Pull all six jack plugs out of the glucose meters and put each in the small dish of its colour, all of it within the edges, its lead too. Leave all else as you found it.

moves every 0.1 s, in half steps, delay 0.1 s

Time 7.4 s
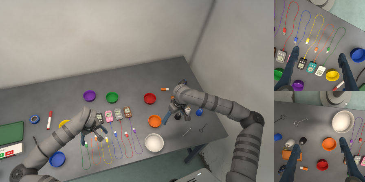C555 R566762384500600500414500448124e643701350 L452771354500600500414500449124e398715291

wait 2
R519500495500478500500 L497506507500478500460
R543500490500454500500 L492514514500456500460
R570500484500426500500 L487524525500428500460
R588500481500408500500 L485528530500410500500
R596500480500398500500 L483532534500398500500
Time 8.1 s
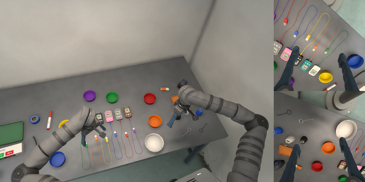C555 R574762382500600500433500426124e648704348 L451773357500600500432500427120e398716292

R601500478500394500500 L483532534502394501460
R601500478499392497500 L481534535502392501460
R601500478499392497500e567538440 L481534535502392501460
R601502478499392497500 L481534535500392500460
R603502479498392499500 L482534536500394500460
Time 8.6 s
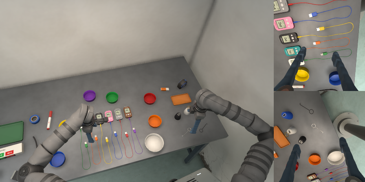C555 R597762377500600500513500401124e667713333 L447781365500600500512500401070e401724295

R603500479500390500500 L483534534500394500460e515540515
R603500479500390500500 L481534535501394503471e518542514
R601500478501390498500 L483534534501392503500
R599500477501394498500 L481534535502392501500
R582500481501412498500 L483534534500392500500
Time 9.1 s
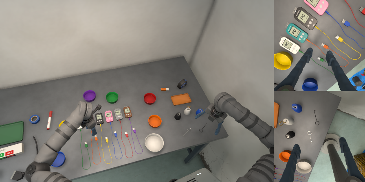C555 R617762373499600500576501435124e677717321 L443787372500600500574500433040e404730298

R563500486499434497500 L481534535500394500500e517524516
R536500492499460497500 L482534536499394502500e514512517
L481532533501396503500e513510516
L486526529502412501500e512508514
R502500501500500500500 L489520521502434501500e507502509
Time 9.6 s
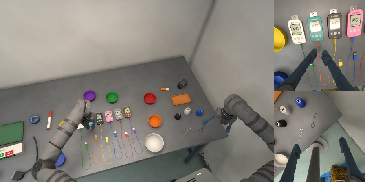C555 R627762370500600500595500468124e682718312 L439795380500600499599500510016e408736302

L494512513502462501500e502498505
L498506506502482501500
hold
hold
hold
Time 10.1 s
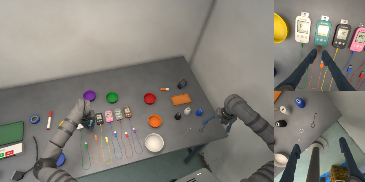C555 R627762370500600500595500468124e683718312 L438797381500600500596500527016e408736303

L501520498
L502540496
L502552496
L501548498
L500540500
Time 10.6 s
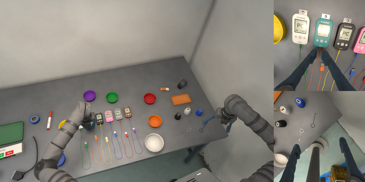C555 R627762370500600500595500468124e683718312 L438803381500600500596500527016e409738302

L500530500
L500518500
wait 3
L500506500500500500492
L500504500500500500492
L500504500500500500492
hold
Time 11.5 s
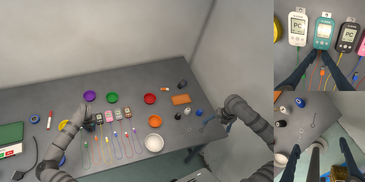C555 R627762370500600500595500468124e683718312 L439807381500600500596500527016e409740302

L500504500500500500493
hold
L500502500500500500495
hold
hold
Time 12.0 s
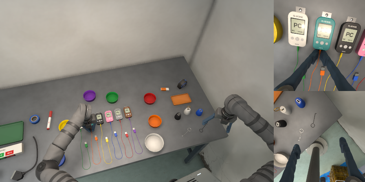C555 R627762370500600500595500468124e683718312 L438807381500600500596500527004e409740302

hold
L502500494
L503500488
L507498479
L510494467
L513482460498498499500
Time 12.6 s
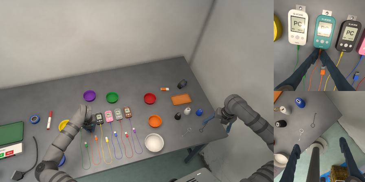C555 R627762370500600500595500468124e683718312 L439807379500600501596500527004e409740301

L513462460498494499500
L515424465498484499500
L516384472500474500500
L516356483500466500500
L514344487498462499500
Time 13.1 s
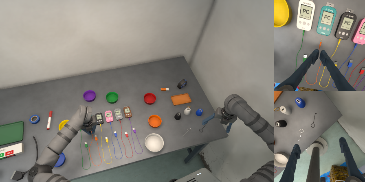C555 R627762370500600500595500468124e683718312 L442793371500600501593500537000e404736297

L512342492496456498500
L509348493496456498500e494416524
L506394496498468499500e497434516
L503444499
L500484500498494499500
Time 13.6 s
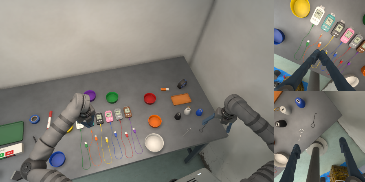C555 R627762370500600500595500468124e682718312 L444764370500600501579500561000e402721300

hold
hold
L504524495500506500530
L508552492500514500500
L512586488500524500500
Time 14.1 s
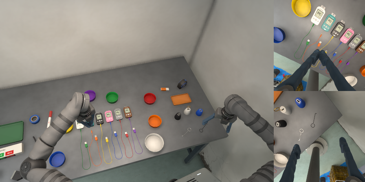C555 R627762370500600500595500468124e683718312 L445766369500600500580500560000e402721300

L515606485500528500500
L517618481500532500500
L517618481500532500500
L513600484500528500500
L512574488500520500500
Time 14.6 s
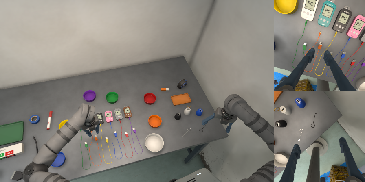C555 R627762370500600500595500468124e683718312 L448790366500600499591500541030e403731296

L507542494
L503520497
hold
hold
hold
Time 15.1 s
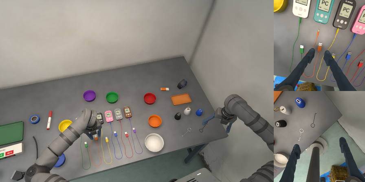C555 R627762370500600500595500468124e683718312 L449795365500600500593500536030e403733296

L500508500500504500494
L500520500500506500500
L500532500500508500500
L502540501500508500500
L502544501
L502544501502504501500
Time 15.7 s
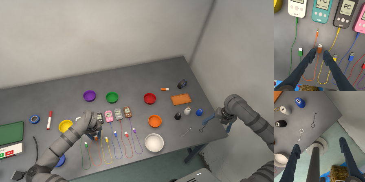C555 R627762370500600500595500468124e683718312 L449801365500600499595500532024e404735295

L500538500
L500528500502502501496
L500518500500500500500
L500510500501500498480
hold
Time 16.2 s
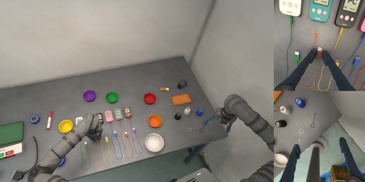C555 R627762370500600500595500468124e683718312 L449807365500600500595500531014e404738295

hold
hold
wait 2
L498478499
L497448501
L496410505500494500500
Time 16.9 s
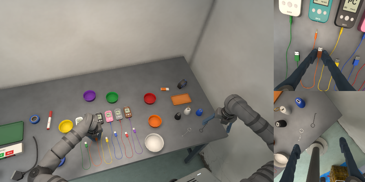C555 R627762370500600500595500468124e683718312 L449807365500600500595500531013e404738295

L494386508499486502500
L488374512497474501500
L485370515498466499500
L481370518498460499500
L481370520500458500500
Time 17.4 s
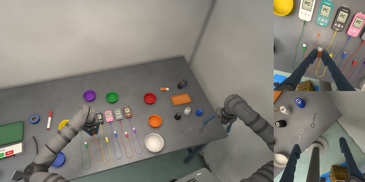C555 R627762370500600500595500468124e683718312 L447784367500600500590500543013e402728297

L480370522500458500500
L480370522500458500500e505426524
L478370521498458499500e506414522
L479370519497456501500e509404519
L478370521499456502500e511398515
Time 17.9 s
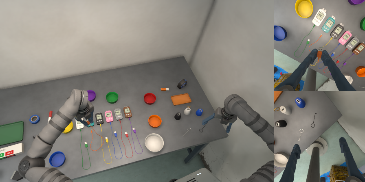C555 R627762370500600500595500468124e682718312 L442753372500600500571500571013e403709302

L481374520500458500500e514400513
L484394517500464500500e516414509
L486420513500474500500e514432504
L492454508499484502500
hold
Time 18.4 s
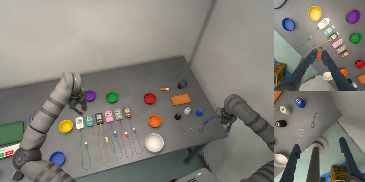C555 R627762370500600500595500468124e682718312 L439732375500600500551500586013e405694304

hold
hold
L500500500
hold
hold
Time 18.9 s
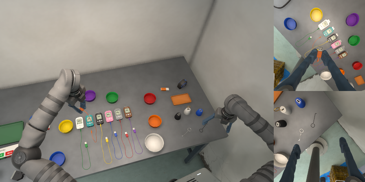C555 R627762370500600500595500468124e683718312 L438729376500600500548501588013e406692304

hold
hold
hold
hold
hold
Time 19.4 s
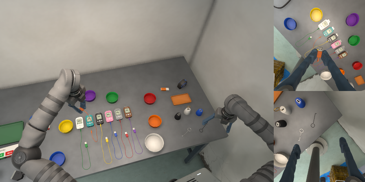C555 R627762370500600500595500468124e683718312 L438729376500600500548501588013e406692304

hold
hold
hold
hold
hold
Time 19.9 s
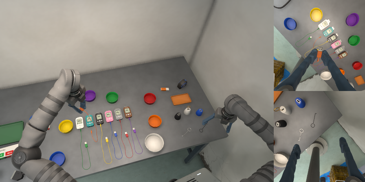C555 R627762370500600500595500468124e683718312 L438729376500600500548501588013e406692304

hold
hold
hold
hold
hold
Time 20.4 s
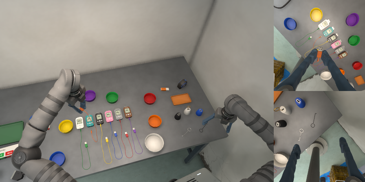C555 R627762370500600500595500468124e683718312 L438729376500600500548501588013e406692304

L498472506
L495446511
L494422515e522438505
L494418515e524432504
L493416512502500501500e527430503
